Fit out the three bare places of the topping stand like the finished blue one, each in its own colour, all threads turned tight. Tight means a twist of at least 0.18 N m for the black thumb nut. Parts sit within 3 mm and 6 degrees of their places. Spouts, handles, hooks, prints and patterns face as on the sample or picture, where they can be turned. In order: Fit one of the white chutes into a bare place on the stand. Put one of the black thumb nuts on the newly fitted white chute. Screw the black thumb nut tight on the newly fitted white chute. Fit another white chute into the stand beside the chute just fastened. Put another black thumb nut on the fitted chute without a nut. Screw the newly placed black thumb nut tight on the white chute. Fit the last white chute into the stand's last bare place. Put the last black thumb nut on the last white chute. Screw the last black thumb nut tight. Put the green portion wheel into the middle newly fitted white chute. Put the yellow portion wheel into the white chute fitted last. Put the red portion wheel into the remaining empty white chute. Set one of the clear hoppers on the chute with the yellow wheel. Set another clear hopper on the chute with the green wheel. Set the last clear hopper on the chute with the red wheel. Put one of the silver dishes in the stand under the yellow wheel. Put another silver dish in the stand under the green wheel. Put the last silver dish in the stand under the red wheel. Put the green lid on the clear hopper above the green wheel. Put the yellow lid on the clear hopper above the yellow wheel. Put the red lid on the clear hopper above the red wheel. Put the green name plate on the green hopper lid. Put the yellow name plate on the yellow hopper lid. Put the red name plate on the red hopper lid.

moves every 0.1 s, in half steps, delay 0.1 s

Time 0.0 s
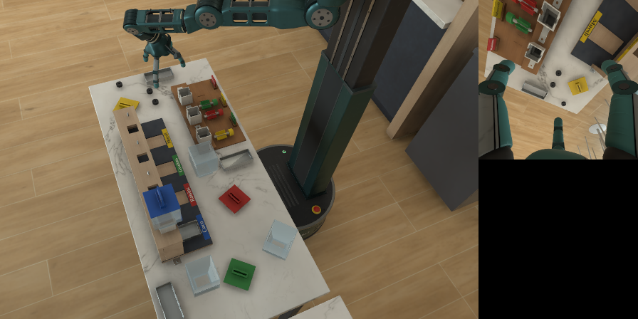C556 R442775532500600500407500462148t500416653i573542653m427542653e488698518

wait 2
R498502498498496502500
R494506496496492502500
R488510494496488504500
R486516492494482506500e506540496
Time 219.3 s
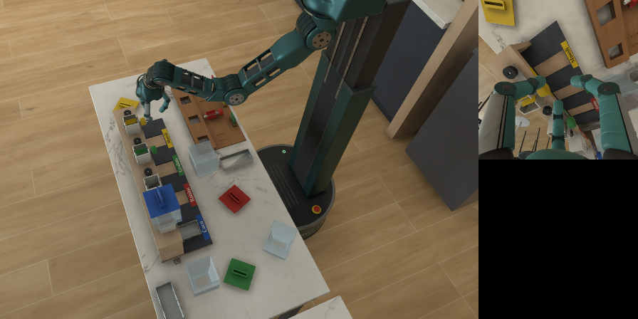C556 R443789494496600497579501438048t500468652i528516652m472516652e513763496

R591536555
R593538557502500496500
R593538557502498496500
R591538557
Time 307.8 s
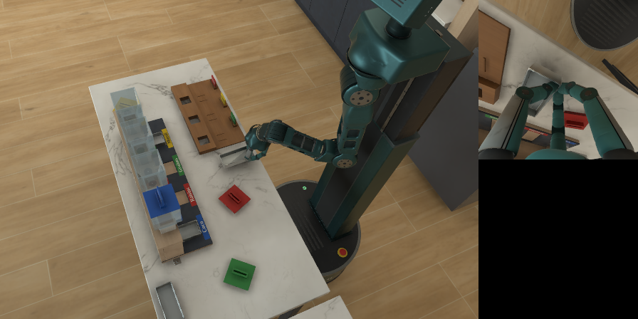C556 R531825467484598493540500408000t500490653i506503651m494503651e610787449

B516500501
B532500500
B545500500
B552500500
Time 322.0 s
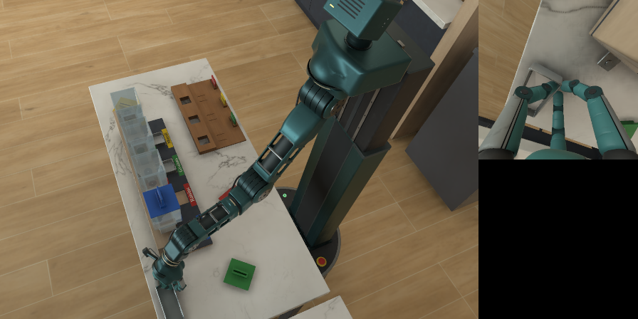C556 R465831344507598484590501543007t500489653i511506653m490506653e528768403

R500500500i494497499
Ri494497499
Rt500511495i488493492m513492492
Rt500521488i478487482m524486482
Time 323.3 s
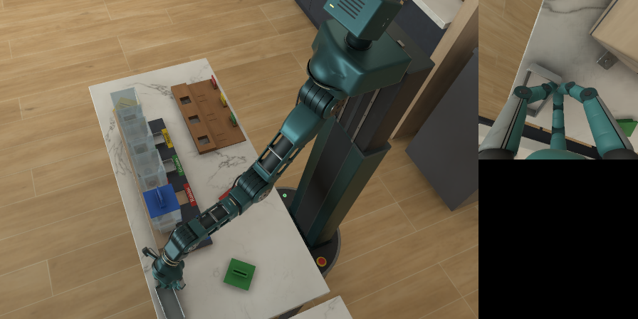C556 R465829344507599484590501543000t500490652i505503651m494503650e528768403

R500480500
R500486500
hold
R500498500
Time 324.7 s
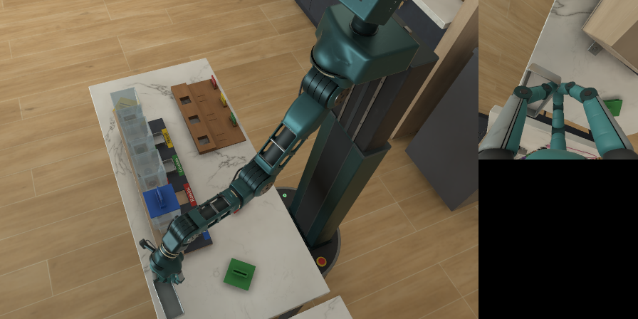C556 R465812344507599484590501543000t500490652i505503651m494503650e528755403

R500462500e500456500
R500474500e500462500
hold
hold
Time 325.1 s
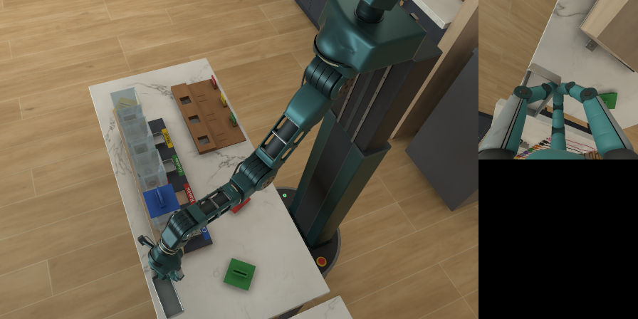C556 R465806344507599484590501543000t500490652i505503651m494503650e528748403

hold
hold
hold
R500478500
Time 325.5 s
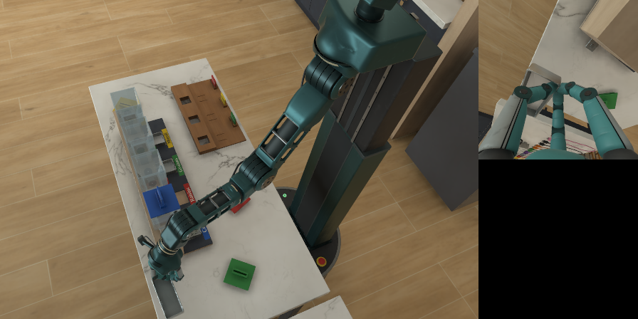C556 R465806344507599484590500543000t500490652i505503651m494503650e528748403

R500454500
R500426500
R502410502500502500500
R508406502500508500500
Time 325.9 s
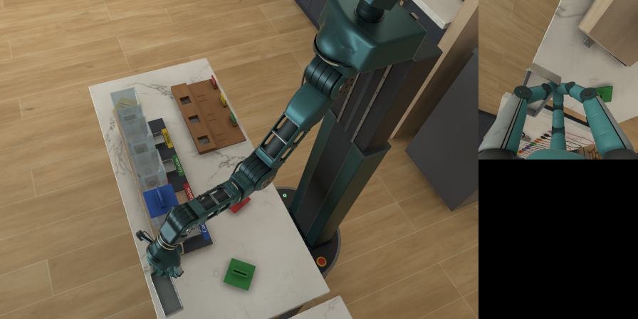C556 R465792344506599484591501542000t500490652i505503651m494503650e527748402

R520418504502514500500
R542440510504518500500
R564464517504520500500
R586488523502522500500
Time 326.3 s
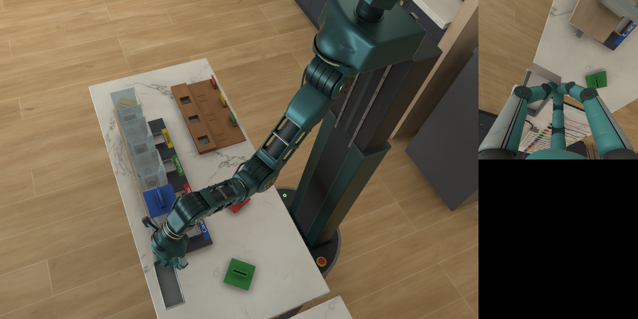C556 R476779346503599485596501528000t500490652i505503651m494503650e532750402

R600502527502524500500
R606512529504526500500
R606514529504526500500
R606520529504526500500
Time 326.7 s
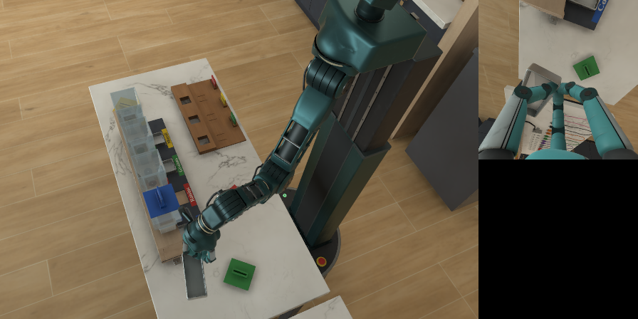C556 R498781353500599486600502510000t500490652i505503651m494503650e546759407

R606524527504526500500
R606526527502526500500
R604528529502526500500
R600532531502526500500
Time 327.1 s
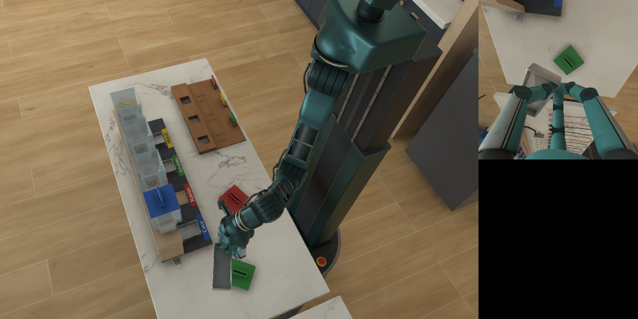C556 R517785358497599487600503493000t500490652i505503651m494503650e559764415

R592534535502524500500
R568536547502522500500
R539538560502522500500
R505542576500528500500
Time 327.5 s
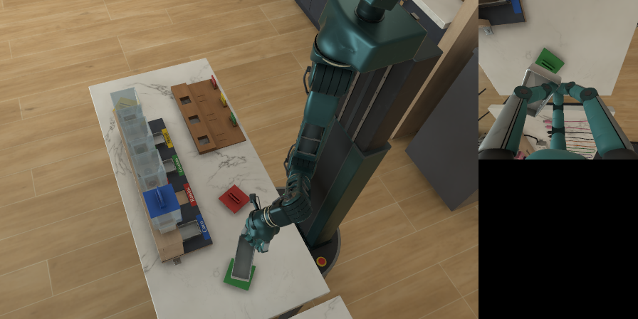C556 R532794370493599489596504473000t500490652i505503651m494503650e567767426

R479544588500536500500
R459542590500538500500
R447538587500538500500
R437534583500540502500
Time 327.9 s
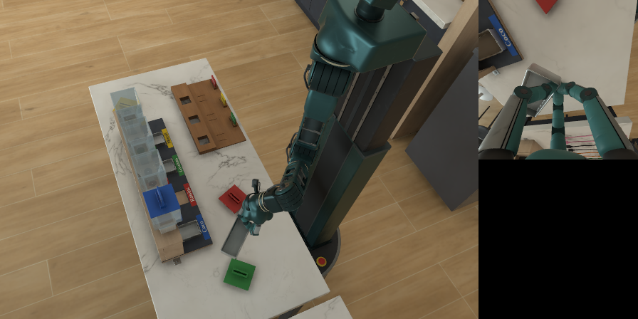C556 R523803389491599491585503447000t500490652i505503651m494503650e570768440

R433532579498540502500
R431530577498540502500
R429530577498540504500
R429530577498540504500
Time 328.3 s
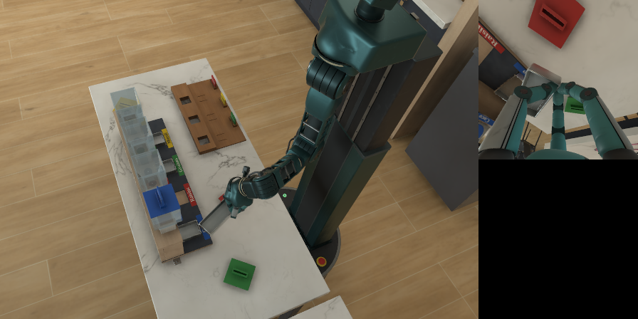C556 R508810406487599492565502424000t500490652i505503651m494503650e573768442

R429530577498540504500
R427530575498540504500
R425528571498536504500
R421526553500526502500
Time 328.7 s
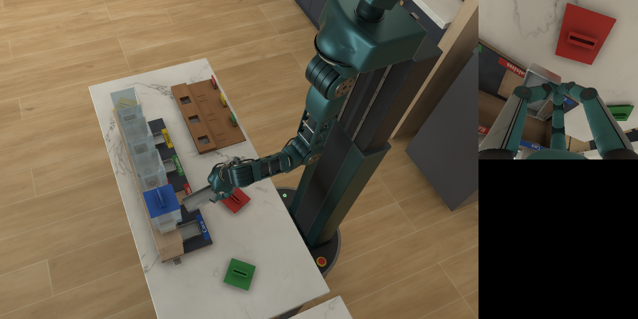C556 R493816421484598493542501409000t500490652i505503651m494503650e570768438

R418522529500516502500
R418516499
R420512479
R434510473
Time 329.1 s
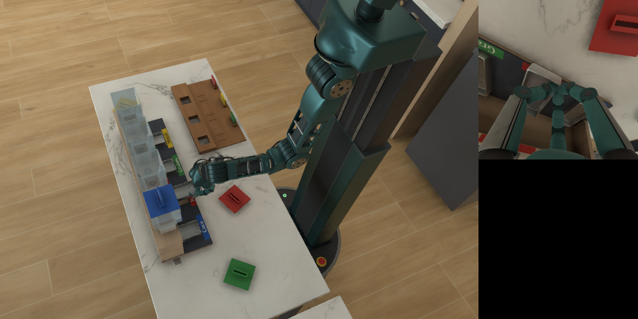C556 R478820422483598494538501407000t500490652i505503651m494503650e555767433

R450510480
R472512488
R488512494
R498508498
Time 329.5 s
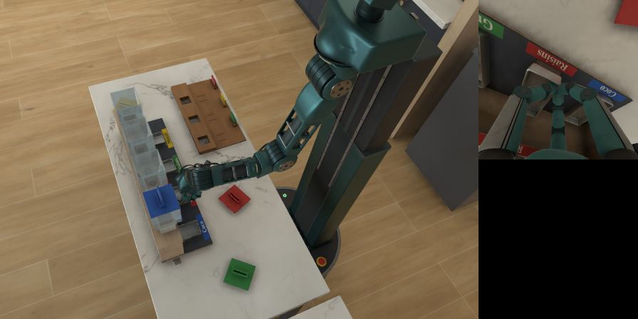C556 R471822418483598494538501408000t500490652i505503651m494503650e548765430

hold
R500500500
hold
R500502500
R500508500
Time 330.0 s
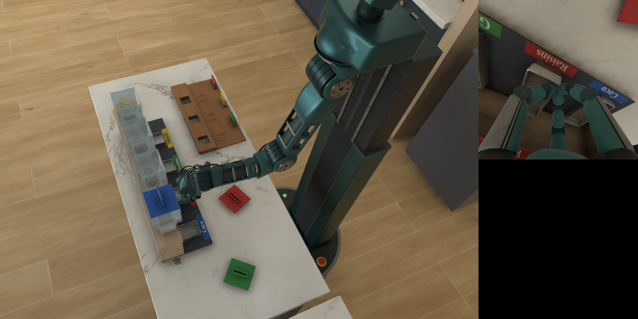C556 R470823418483598494538501407000t500490652i505503651m494503650e548765430

R498514500
R498512500
R498506500
R500502500
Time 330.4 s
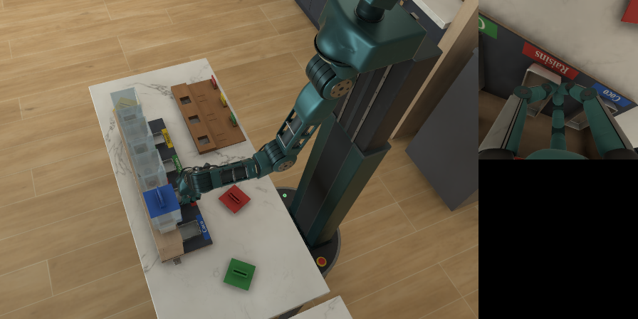C556 R470825418483598494538501408000t500490652i505503651m494503650e548765430

hold
hold
hold
R498502500502500494500
R498504500502500490500
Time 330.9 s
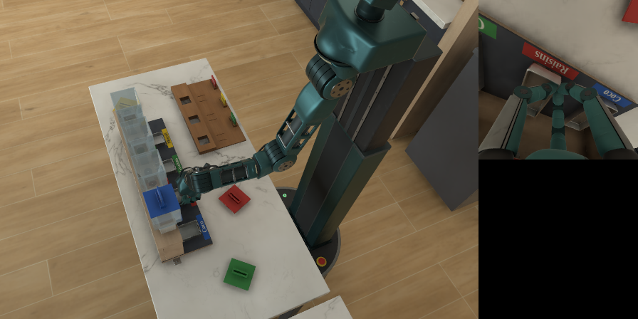C556 R470826418484599495538501408000t500490652i505503651m494503650e547765429

R498506498502500490500
R498506498
R496504498
R494504498
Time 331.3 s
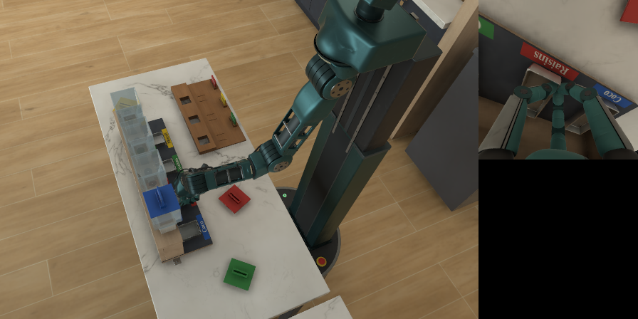C556 R470827418489599496538500408000t500490652i505503651m494503650e544764428

R492502498500500502500
R492504498498500504500
R496504498498500506500
R498504498498500508500
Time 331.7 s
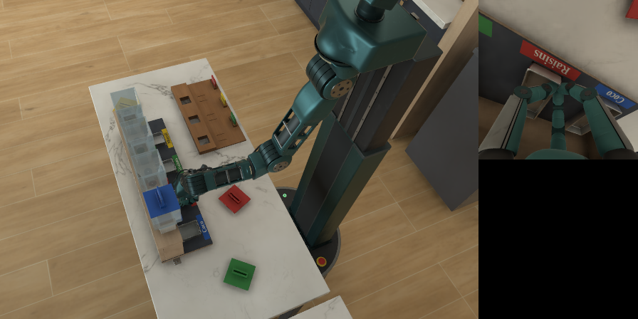C556 R469828418486599495538501407000t500490652i505503651m495503650e544764428

R498504500
R500502502
hold
R500500500
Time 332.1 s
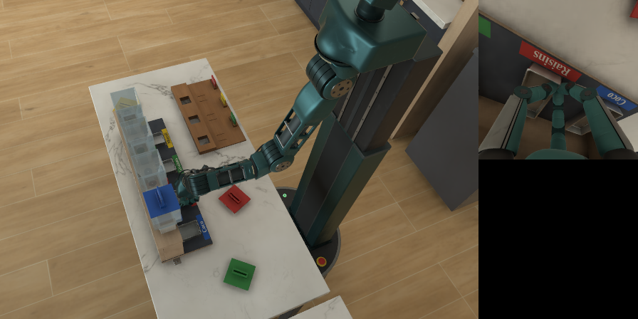C556 R469828418485599495538501408000t500490652i505503651m494503650e546764429

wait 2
Rt500513493i485491489m515491490
Rt500501500i499500500m501500500
Rt500499500i501500500m499500500
Rt500499500i501501500m499501500
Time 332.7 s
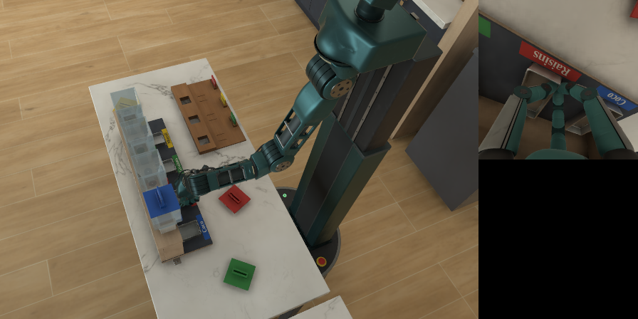C556 R469828418484599495538501408004t500487653i507504652m492504651e546764429

Rt500499499i501501499m499501499
Rt500498499i502501499m498501499
Rt500493499i509505499m493504500
Rt500493500i510506500m491505501
Rt500496501i508505501m493504502
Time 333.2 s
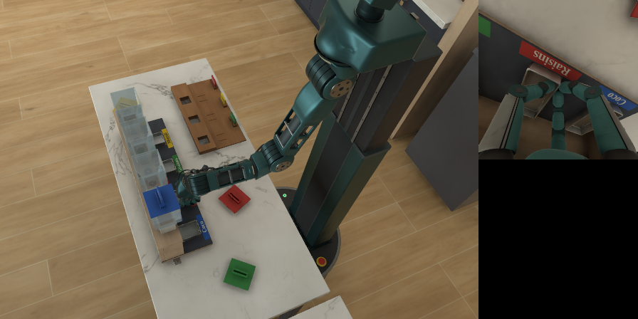C556 R469828418485599495538501408019t500480652i515509651m486508651e546764429

Rt500500501i503502502
Ri500500501
hold
hold
R500488500
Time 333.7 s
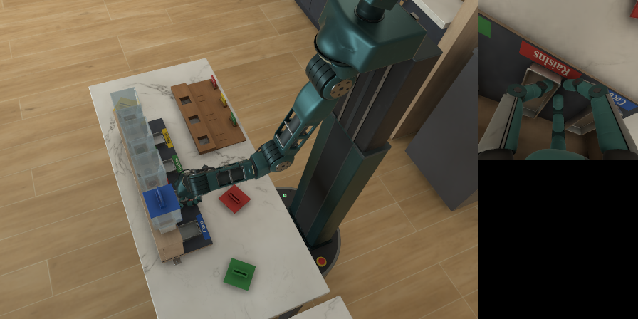C556 R469828418485599495538501408021t500481653i516509652m484509652e546764429

R500476500
R500472500
R500474500
R500484500
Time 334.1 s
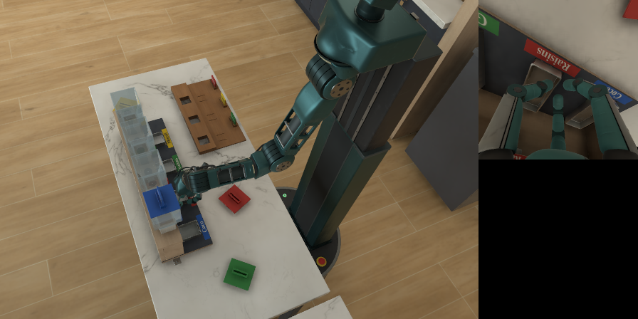C556 R469823418484599495538501408021t500481653i516509652m484509652e546764429

hold
R500500500
hold
R504500498t500497500i502501500m498501500
R516496492500492500500t500492500i507504500m493504500
R534492482502482500500t500489500i510506500m490506500
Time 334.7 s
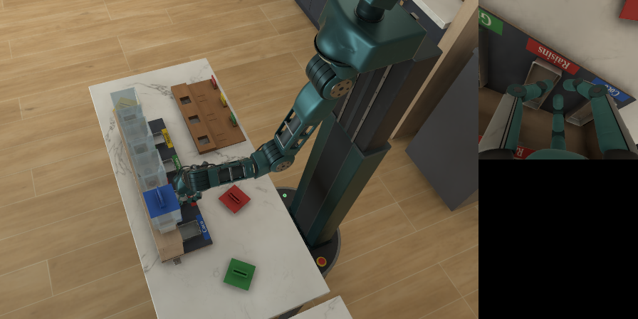C556 R470822418485599494539501408023t500480653i517510652m483510652e547765429

R560490471506470498500
R580492459508462498500
R592494453508456496500i502501500m498501500
R594494451506454496500
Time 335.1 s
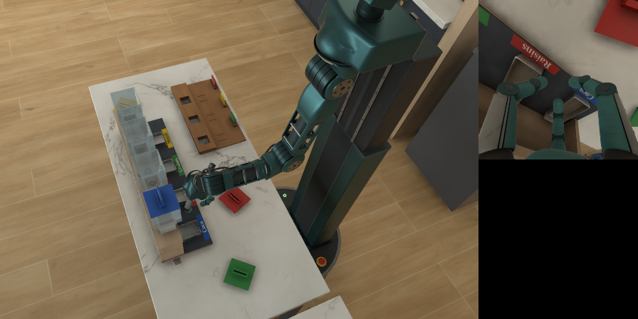C556 R483820411487599496559504419044t500470653i526515652m474515652e560768433

R593494447506452496500
R589494439506452494500
R577492427506452494500
R565492415504452494500
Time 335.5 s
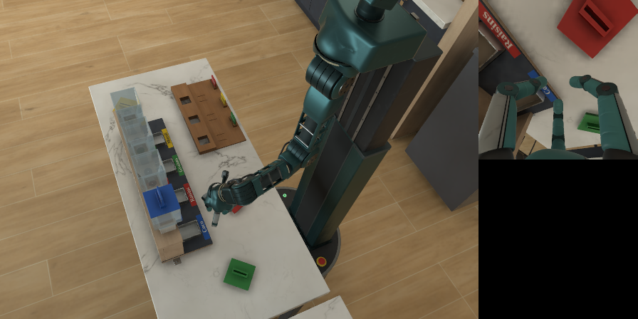C556 R505818397491600497586506449044t500470653i526515652m474515652e569768437

R551494404504452494500
R541494398504452494500
R531494394502452494500
R523494394502454494500
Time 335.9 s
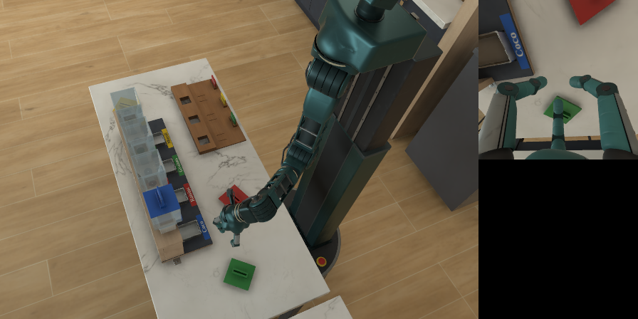C556 R514817379495600499597505478044t500470653i526515652m474515652e566768431

R519494400502456494500
R517496408502460494500
R515502426500468496500
R511510446498476496500
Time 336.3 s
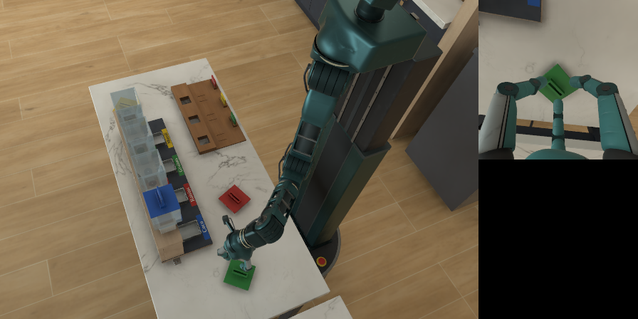C556 R518817356499600500599501511044t500470653i526515652m474515652e562766419

R504518472498484498500
R502524490500492498500
R500516498
R500506500498500500500
